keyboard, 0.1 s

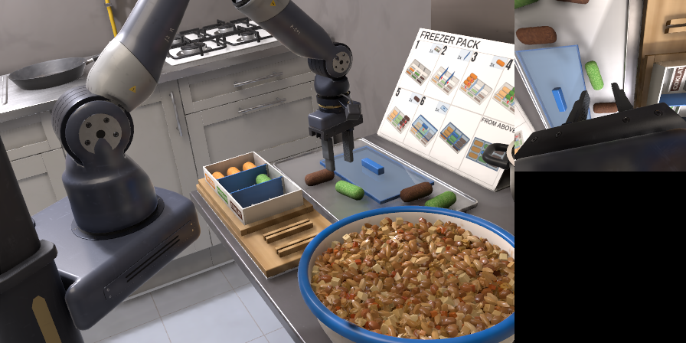R 110 494 1049, 1 100 1, -82 2 -58, 43. Base. Camera 1347, -6 43 90, 99 14 0

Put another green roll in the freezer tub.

> d4 f9 s1
